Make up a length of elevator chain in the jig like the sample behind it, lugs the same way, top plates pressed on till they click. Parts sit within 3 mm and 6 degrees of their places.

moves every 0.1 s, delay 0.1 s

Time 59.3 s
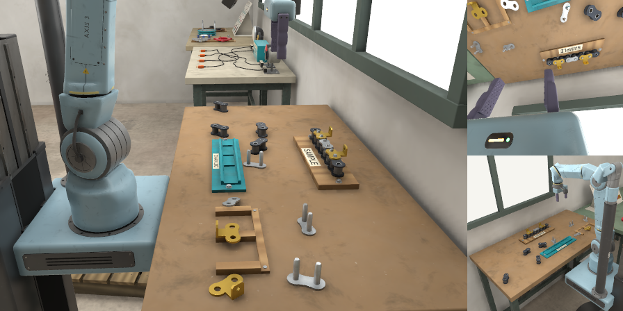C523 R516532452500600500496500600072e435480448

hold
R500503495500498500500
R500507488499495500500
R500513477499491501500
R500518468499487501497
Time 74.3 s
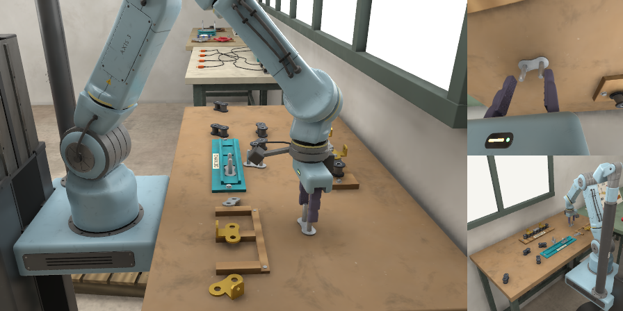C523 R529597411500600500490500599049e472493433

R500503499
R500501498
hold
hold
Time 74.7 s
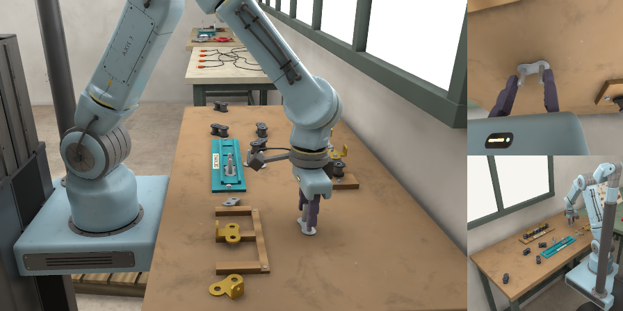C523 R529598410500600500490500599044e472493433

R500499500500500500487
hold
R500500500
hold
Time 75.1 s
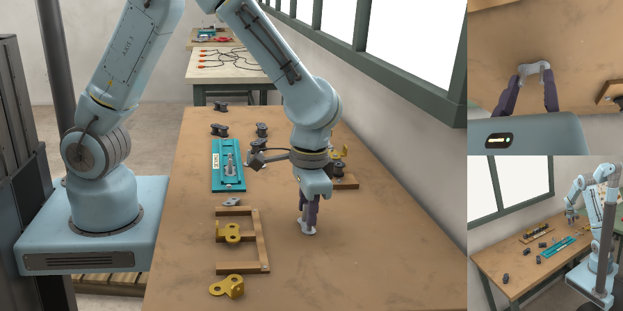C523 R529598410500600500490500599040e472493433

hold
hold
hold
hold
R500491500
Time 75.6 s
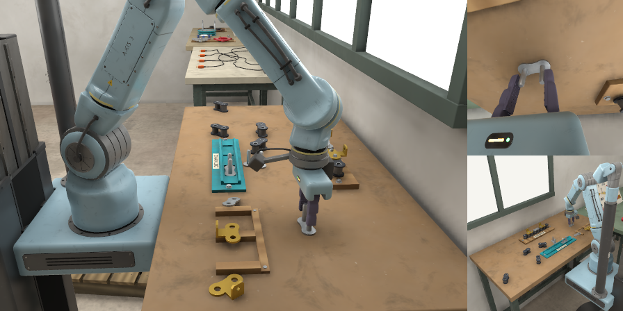C523 R529598410500600500490500599040e472493433

R500481500
R499469503
R496463508
R489465521500501501500
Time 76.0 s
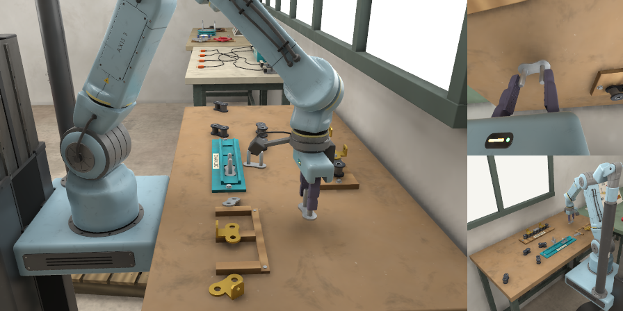C523 R528586412500600500490500599040e465489435

R483473534501501502500
R479485543501501503500
R476494546501501503500
R476499547501501503500
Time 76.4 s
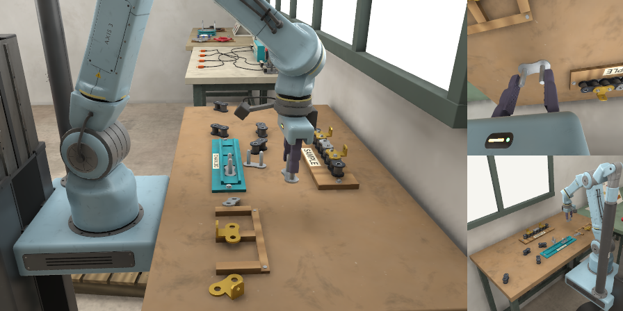C523 R519578429497600501492499600040e454484443

R476499547501501503500
R477499547501501503500
R477499547501501503500
R476500546501501503500
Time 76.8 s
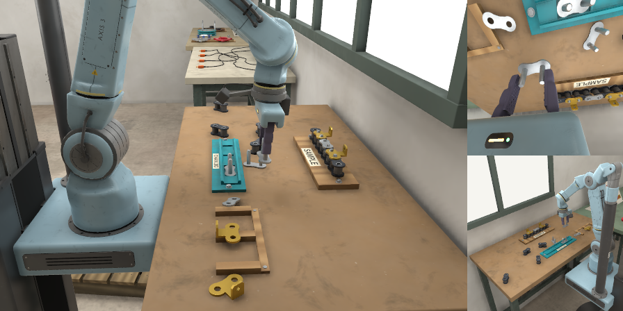C523 R509578450493600502494497600040e446482448

R476500547500501503500
R477501547500500503500
R477504546501500503500
R479512541501501503500
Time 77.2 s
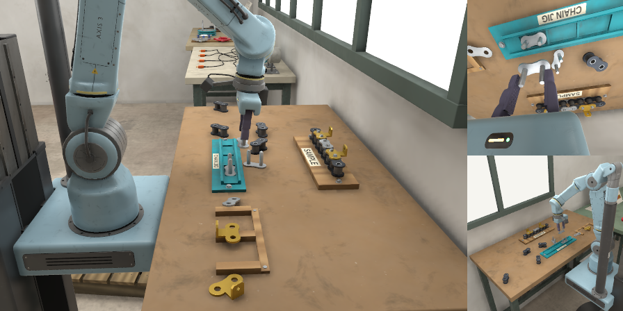C523 R499579470488599503494497600040e441481452

R483520535501501503500
R490526522
R495525510
R498519504
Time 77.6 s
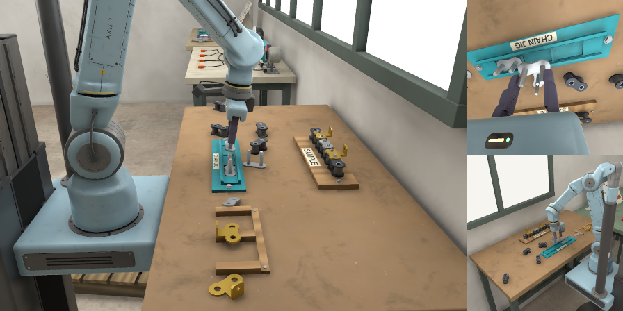C523 R493589481486599504495496600040e447482455

R500511501
R500506499
R500503500
R501501500
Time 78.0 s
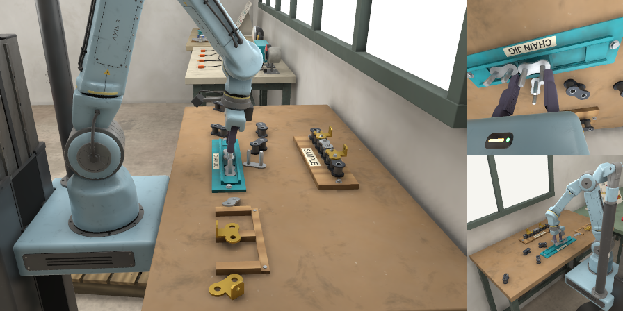C523 R493593481486599504495496600040e450483456

hold
R500500500
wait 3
R499502500
R499504501
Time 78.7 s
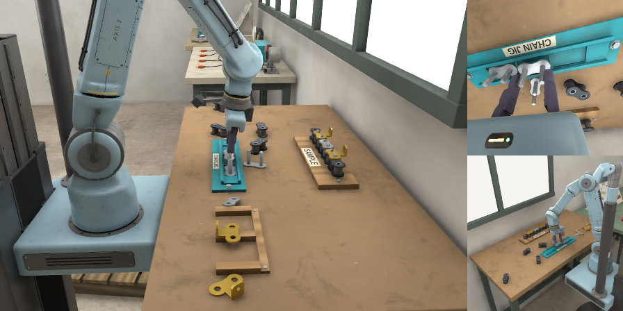C523 R493593481486599504495496600040e450483456

R499504501500500501500
R500503500
R501502498
R502502498500500499500
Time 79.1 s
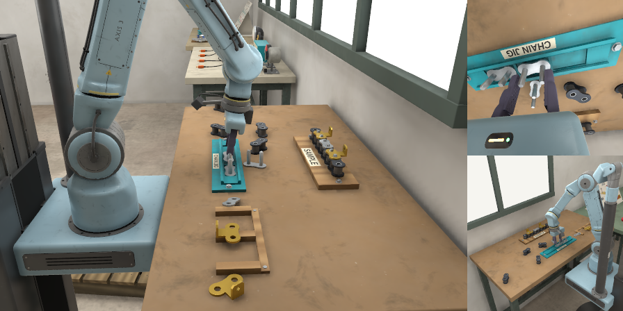C523 R493595481485599504495496600040e452484456

R501502499499500497500
R499502500499500494500
R498502500498500491500
R497502501497500490500
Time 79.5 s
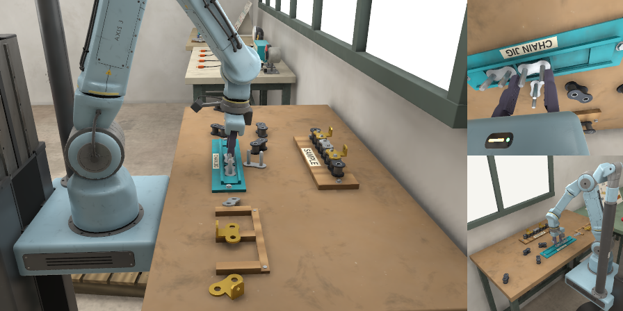C523 R493596481491600503495497600040e449483457

R498501501498500493500
hold
hold
R500500501500500500510
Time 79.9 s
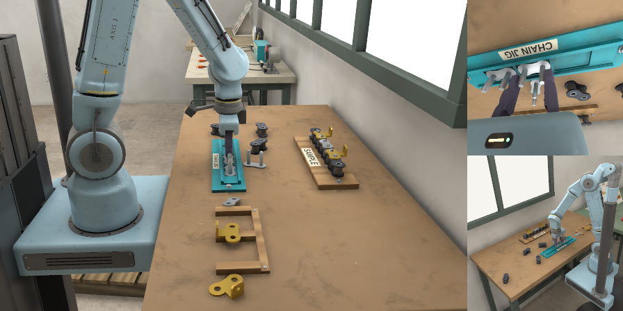C523 R493596481500600500495500600040e447482457

R500500501500500500506
R500500501
hold
hold
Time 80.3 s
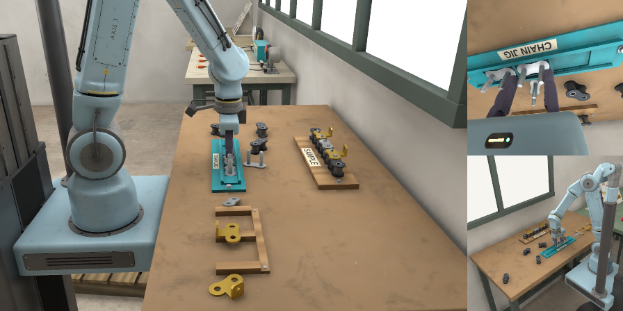C523 R493596481500600500495500600046e447482457

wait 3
R500492500
R500484500500499500500
R502478498498492501500
R505479496497485502500
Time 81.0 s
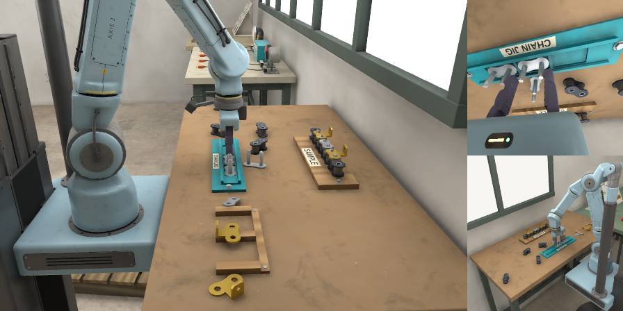C523 R493591481500600500493500600046e443481456

R508484495496477502500
R509492494495470503500
R510497494494468505500
R510498493494468505503
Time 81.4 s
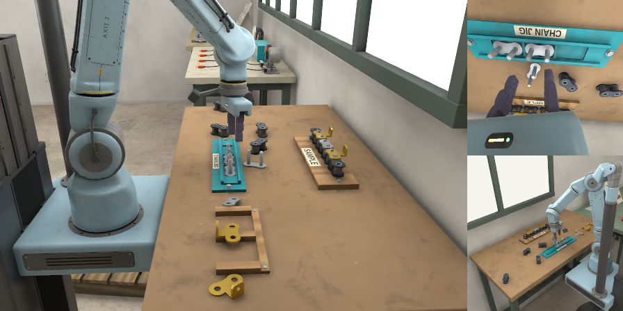C523 R496586479497600492457506590046e444482455

R509498493495468506500
R509500493495469507500
R510501494496470507500
R509503494496473507500
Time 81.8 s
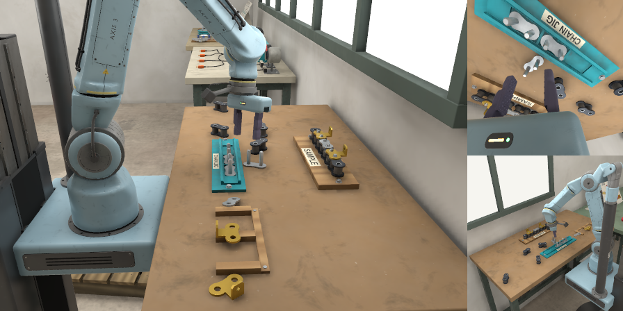C523 R500585476493598482420505559049e449483456

R507505495497478506500
R505508496498483505500
R503508498499490502500
R501508499
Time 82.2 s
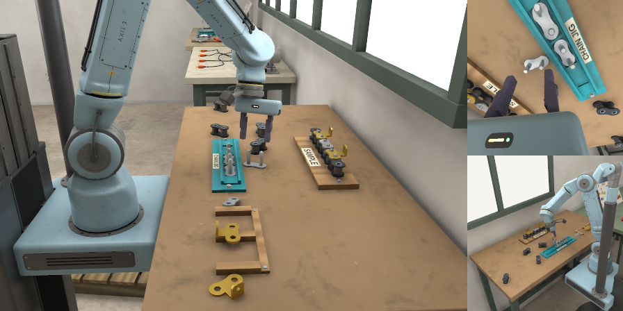C523 R503588474492597476405500532049e454484457

R500506500
R500503500
hold
R499501500
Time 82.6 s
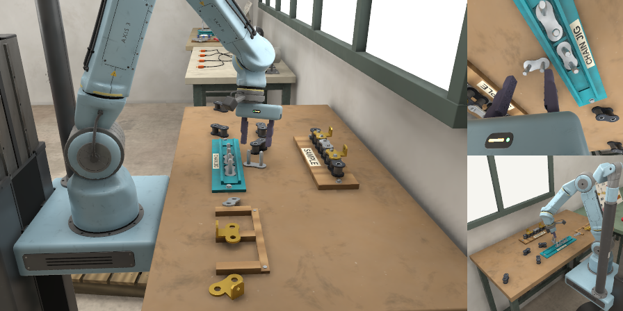C523 R503590474492597476405500531049e455485458

hold
R500500500
hold
hold
R500506500
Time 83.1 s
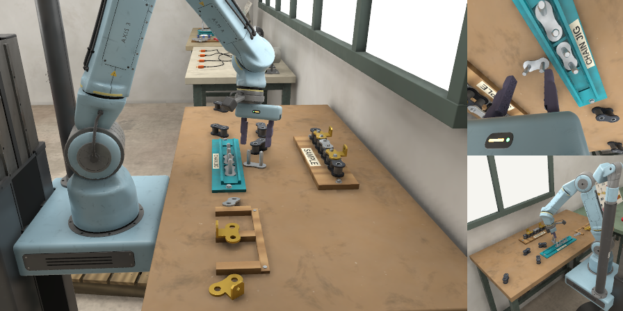C523 R503590474492597476405500531049e455485458

R501511500
R501515500
R500515499
R500512500
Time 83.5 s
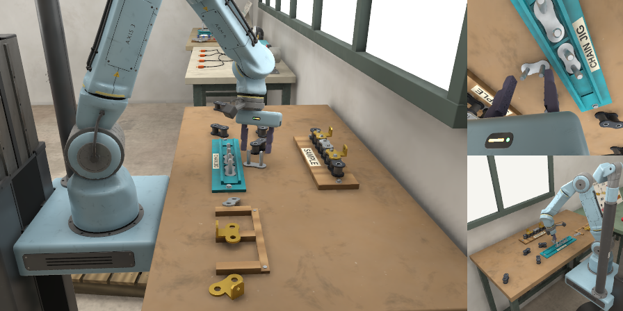C523 R503596474492597476405500531049e460487459

R501508500500500500495
R501504500
R501501499
R501500499
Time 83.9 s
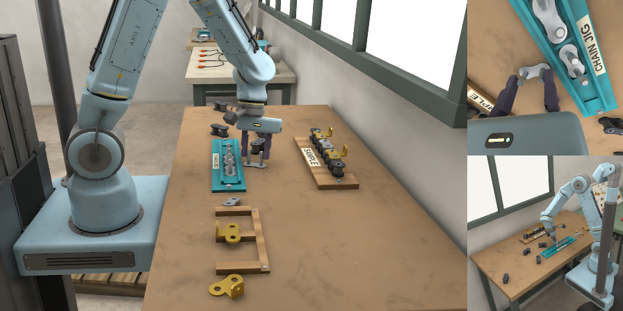C523 R504598474492597476405500531044e461487459

R501500500500500500487
hold
hold
hold
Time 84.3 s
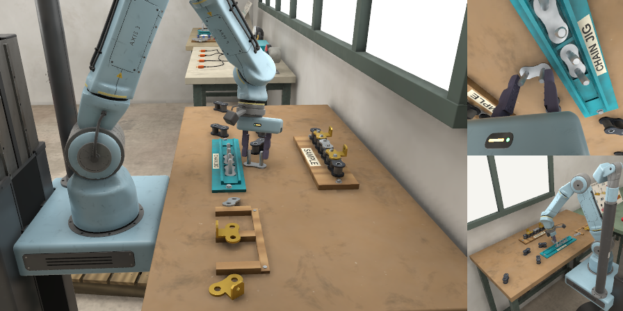C523 R504598474492597476405500532040e462487459

hold
hold
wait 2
R500492500
R500482500
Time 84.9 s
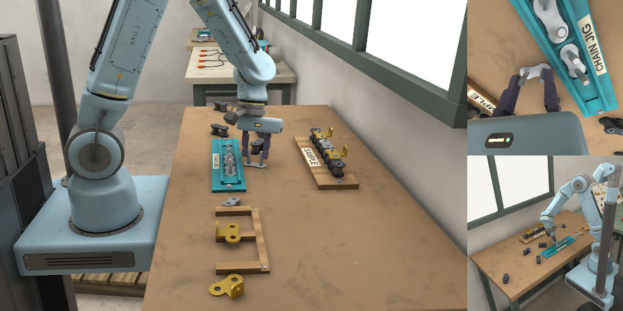C523 R504598474492597475405500531040e461487459

R499471501500502500500
R498465504501506501500
R495467510502516501500
R492473516502526501500
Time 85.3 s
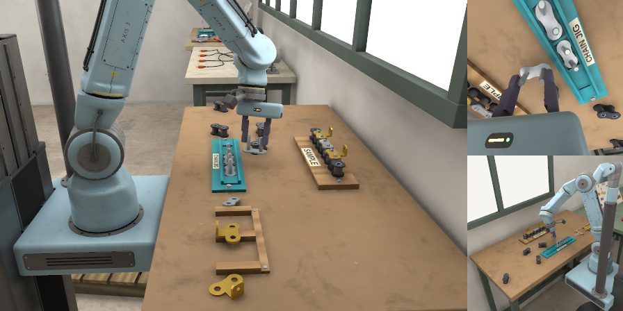C523 R503585475490597477408499538040e452484457

R490483520502531502500
R489491521501531504500
R489497521500531505500
R490500520500531505500
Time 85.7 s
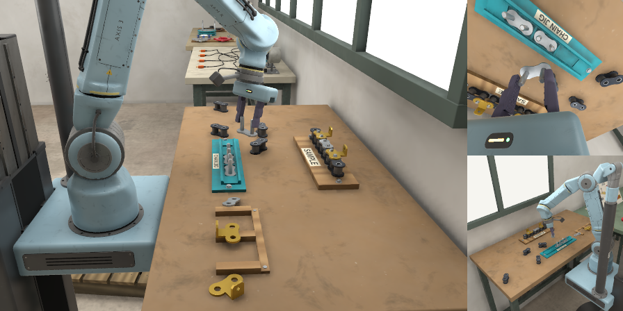C523 R499578483478597487434495575040e451484458

R490502520499531505500
R490505520497531506500
R490513519496529507500
R491520517497525506500
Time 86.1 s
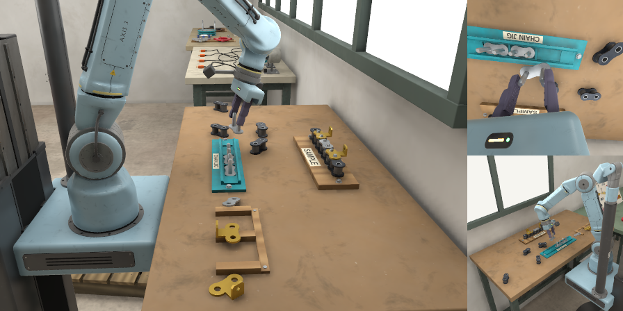C523 R494580492466594497476494597040e456485461

R495524511498516504500
R497524506499507502500
R500518502500502501500
R500510500e508503499
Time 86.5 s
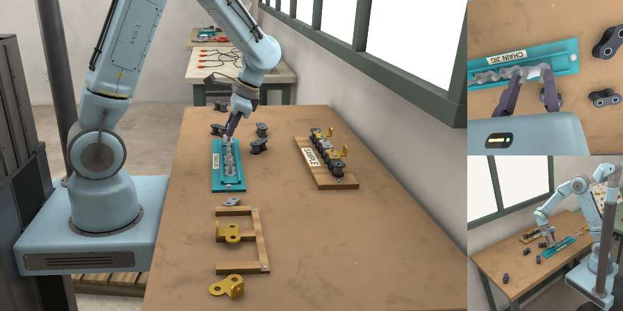C523 R492590497461592502496496600040e462488464

R500505500
R500503500
hold
hold
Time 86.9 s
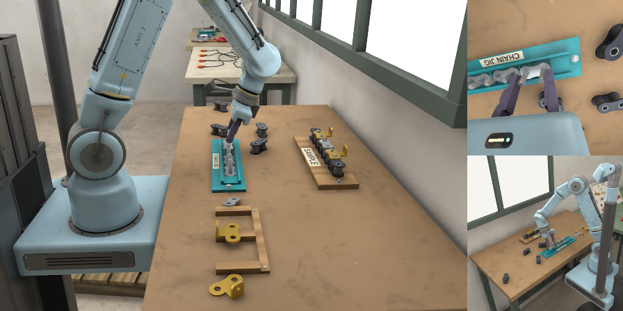C523 R492592497461592502496496600040e464489463

R500500500
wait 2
R500502501
R499504501
R499504501
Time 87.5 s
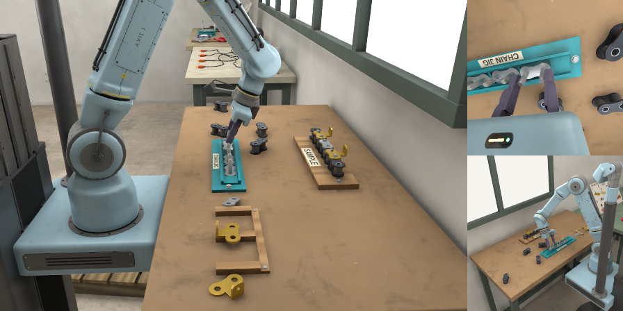C523 R492593497461592502496496600040e464489464

R500503500
R502502499
R502502498500500499500
R501501498499500497500
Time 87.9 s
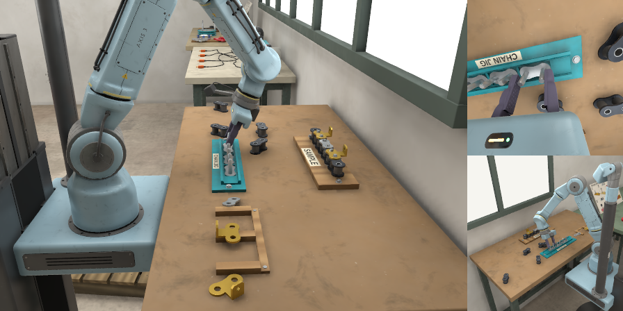C523 R492595497461592503496496600040e465490464

R500502499498500493500
R499502500497500491500
R498502501497500490500
R498502501498500493500
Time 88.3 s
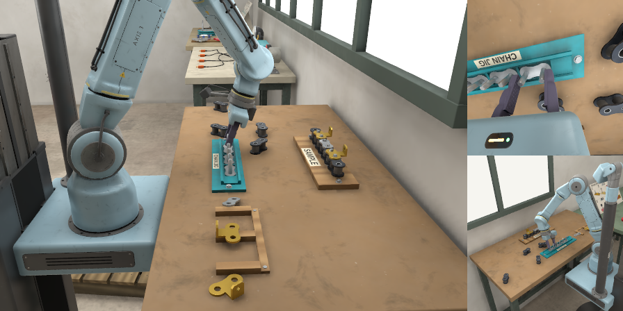C523 R492595497472596500496499600040e460488465

R499501500
hold
hold
R500500501500500500510
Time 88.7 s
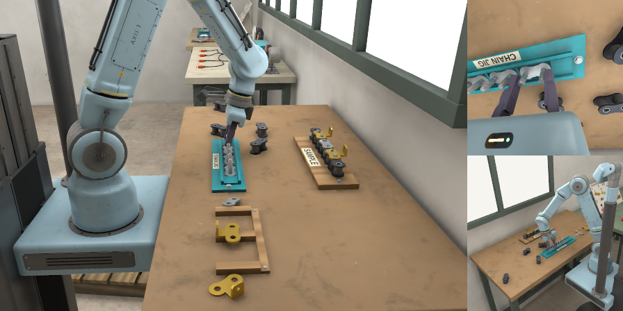C523 R492596497474597499496500600040e459487465

R500500501500500500506
hold
hold
R500500501
hold
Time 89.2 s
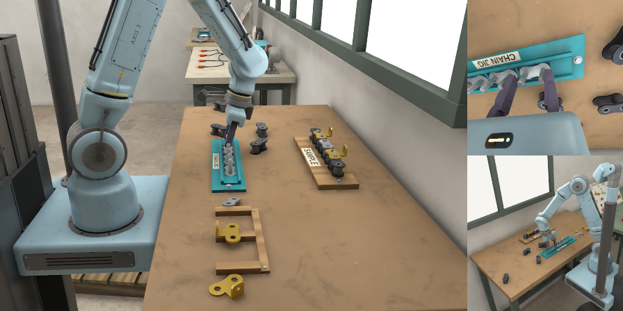C523 R492596497474597499496500600046e459487465

hold
hold
R500491500
R500482502500501500500
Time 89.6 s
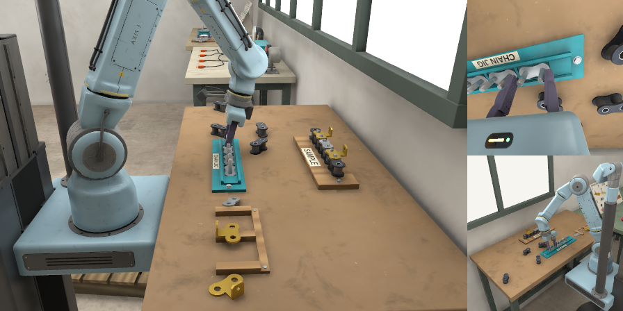C523 R492595497474597499496500600046e459487465

R498477511499507497500
R497479523497513495497
R496487535496520492500
R496497542496525490497
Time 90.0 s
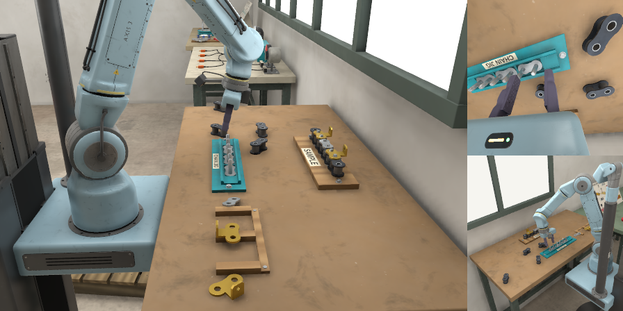C523 R491586507482598499515503599043e452485466

R495503545497526490500
R495506545498527490496
R495510539499524491500
R496513529499518493500
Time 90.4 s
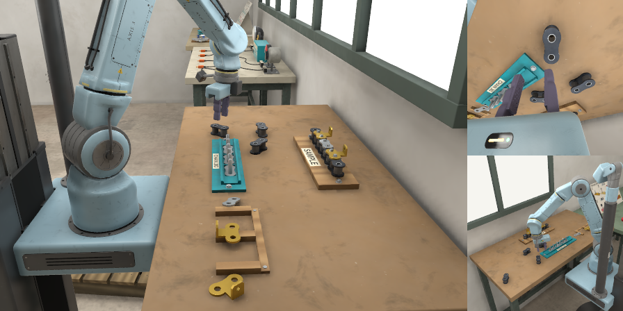C523 R488589525496600500551502586036e451487476

R498512517500511496500
R500510507500505498500
R500506500
R500504500500500500497
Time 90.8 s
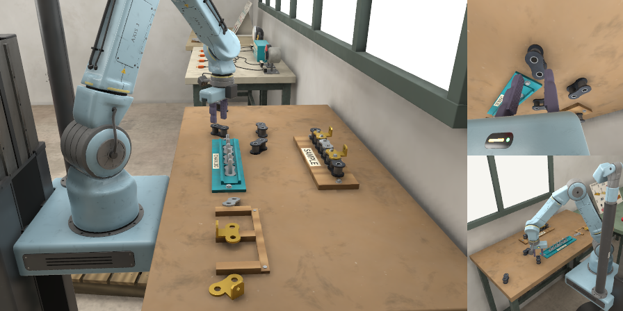C523 R488593530500600500560500580036e451489480

R500502500501500500497
hold
R500501500
hold
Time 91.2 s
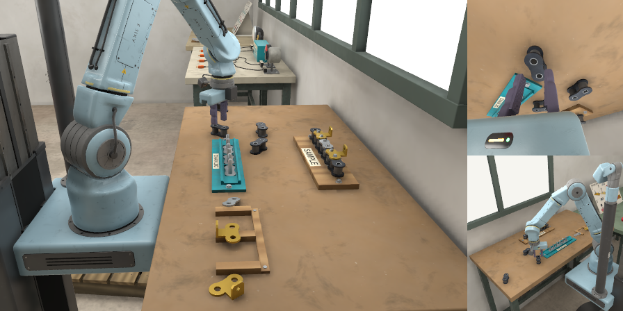C523 R488594530500600500560500580033e452489481

R500500500
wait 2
R500508500
R500516499500499500500
R500517499
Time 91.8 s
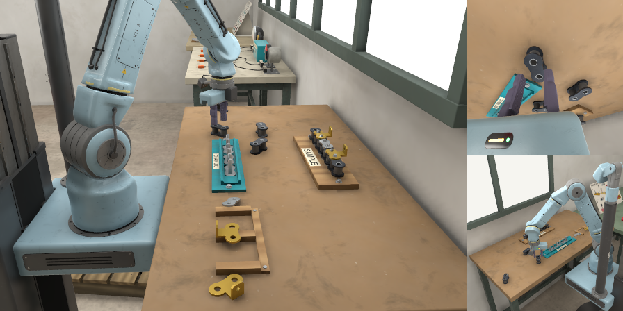C523 R488596530500600500559500580033e453490482

R500513499500500500495
R499507499
hold
hold
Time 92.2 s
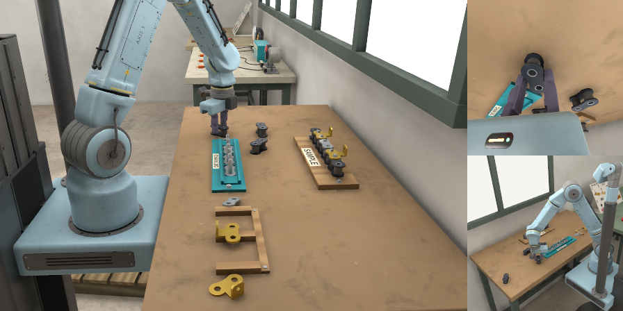C523 R488601529500600500559500581028e454491484

R500500500500500500487
hold
hold
hold
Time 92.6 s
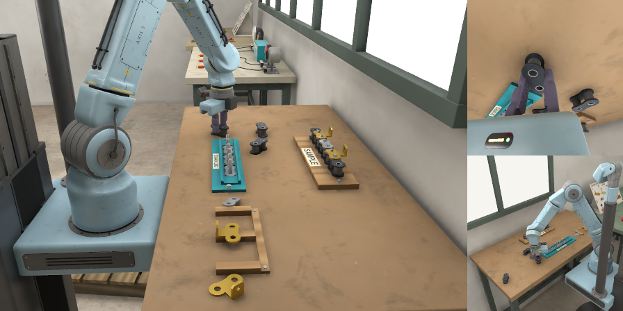C523 R488601529500600500559500581024e454491484

hold
hold
R500491499
R500481496500502500500
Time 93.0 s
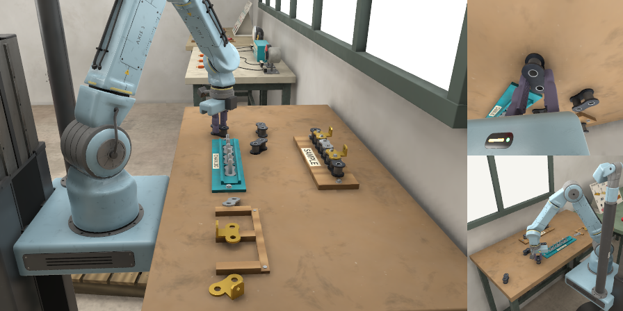C523 R488600529500600500559500581024e454490483

R502474485500508500500
R506472474500516500500
R508475461500522500500
R508481453500526500500
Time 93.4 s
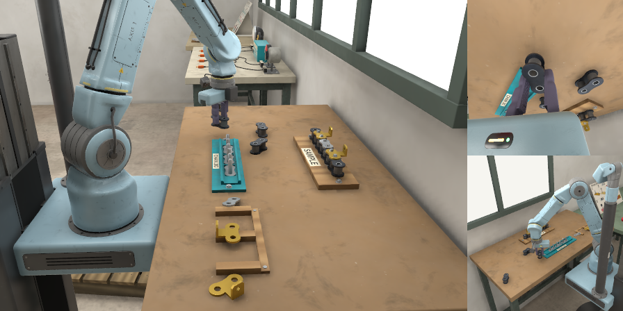C523 R489589521500600501572499570024e447485473

R509485450500529500500
R509487449500530501500
R509490451500528501500
R508494454499526500500
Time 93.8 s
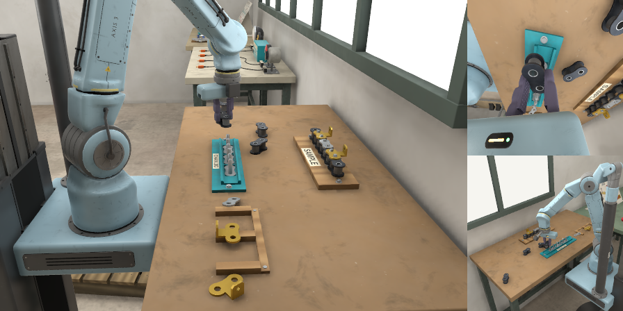C523 R493583499500600501594500533024e440481461

R507501462499522500500
R505508473500516500500
R503510486500508500500
R501508496
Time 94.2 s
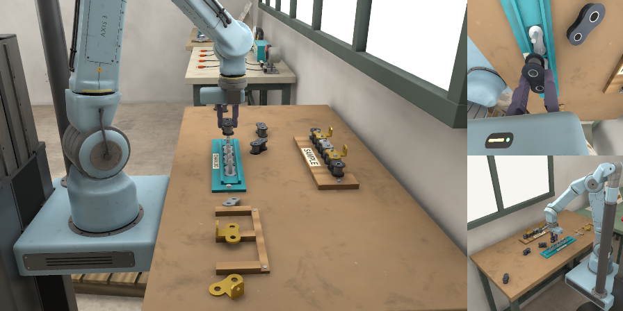C523 R496585484500600501600500505024e440481458

R500506500
R500504500500500500500
hold
R500500500
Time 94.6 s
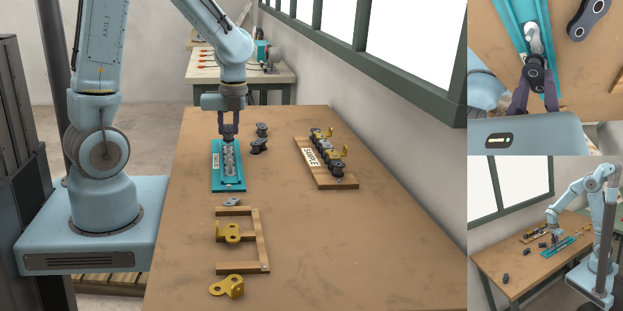C523 R496587484500600501600500504024e441481459

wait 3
R500501500
R500502500500501500500
R500504500
R500505500
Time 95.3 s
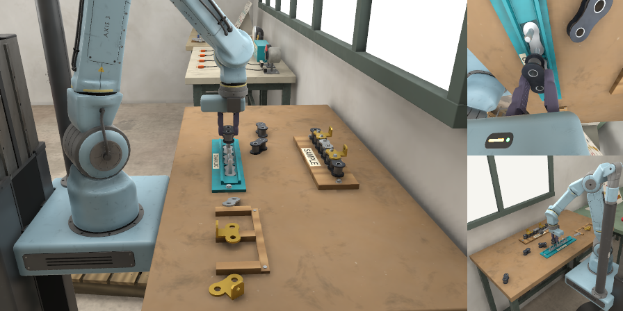C523 R496588484500600501600500504024e441481459

R500505500
R500505500
R500505500
R500506500
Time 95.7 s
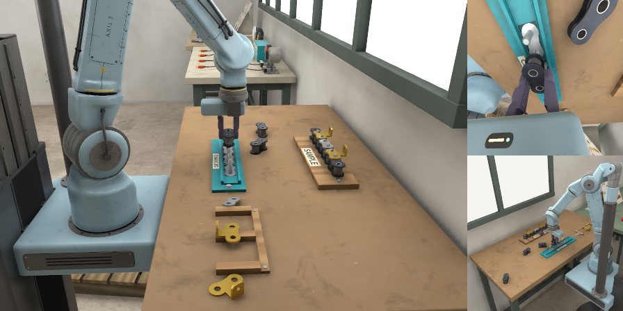C523 R496590484500600501600500504024e443482460

R500506500
R500505500
R500505500
R500505500
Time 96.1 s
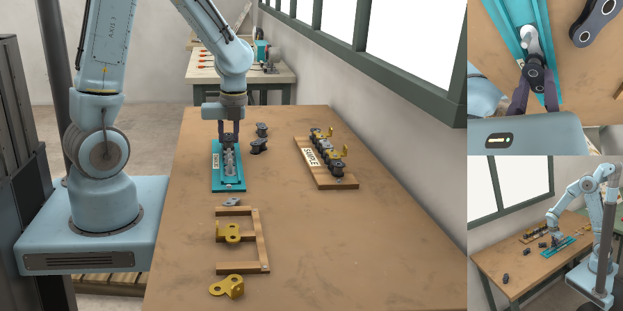C523 R496593484500600501600500504024e445482462

R500505500
R499505500
R500505500
R500505500
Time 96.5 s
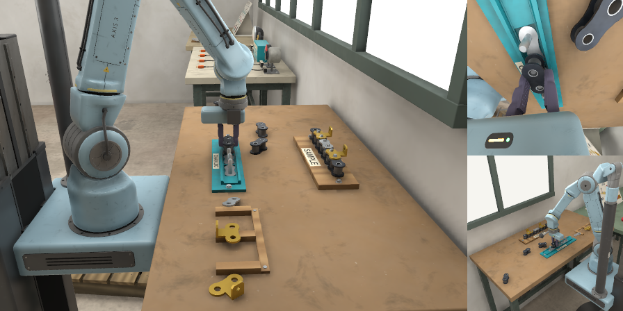C523 R496595484500600501600500504024e447483463

R500505499
R500505500
R500503500
hold
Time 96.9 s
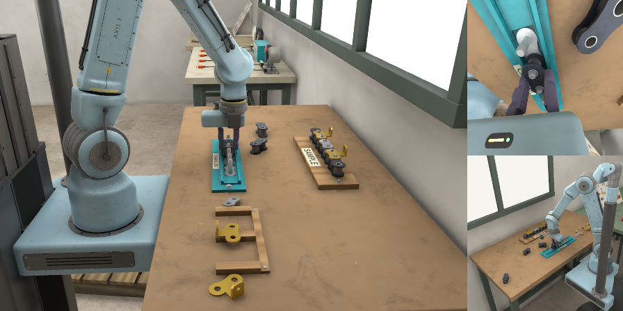C523 R496598484500600501600500504024e448483464

hold
hold
R501500500500500500510
R501500500500500500506
R501499500
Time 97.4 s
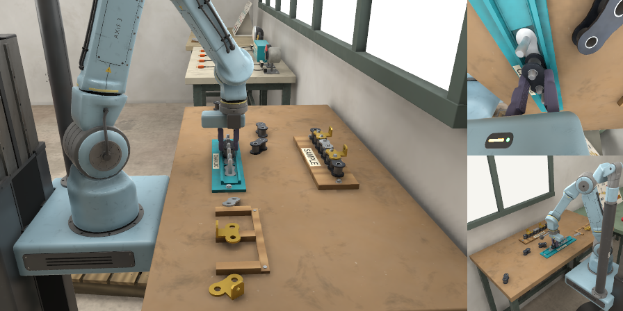C523 R496598484500600501600500504032e448484464

hold
hold
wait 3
R500491500
R500481502
